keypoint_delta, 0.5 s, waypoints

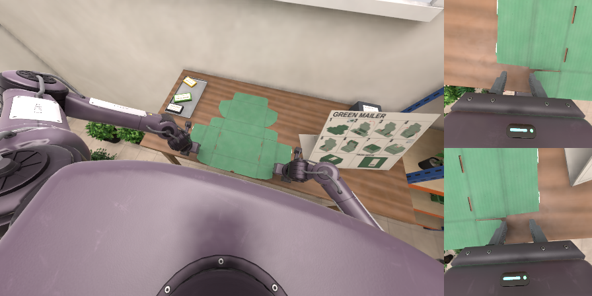R 285 703 190, 9 97 24, 96 -2 -28, 49. L -154 703 312, 5 97 25, 96 2 -27, 48. Base. Camera 1557, 0 91 41, 100 0 0

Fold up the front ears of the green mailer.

R456458511491499502500501500 L543457488509500498500502500
